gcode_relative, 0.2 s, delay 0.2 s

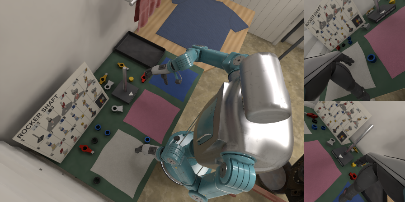R 437 -178 137, 0 0 -100, 100 0 0, 96, tips 15 -12 123, 21 106 124, 4 106 125. L 365 198 44, -6 0 -100, -100 0 6, 96, tips 15 12 123, 21 -106 124, 4 -106 125. Base. Camera 413 386 1012, 1 -44 -90, -96 -26 11

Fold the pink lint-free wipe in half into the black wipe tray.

T1 G91 G1 X2.0 Y7.4 Z-3.2 A0.1 B0.2 C4.4 S69.8
T1 M100 (thumb) 0.2 8.3 0.1
T1 M100 (index) -0.1 -8.2 0.2
T1 M100 (middle) 0.0 -6.5 0.0
T2 G91 G1 X5.0 Y-12.4 Z4.5 A0.1 B-0.4 C-6.2 S70.3
T2 M100 (thumb) 0.2 -7.8 0.1
T2 M100 (index) -0.1 8.2 0.2
T2 M100 (middle) 0.0 6.5 0.0
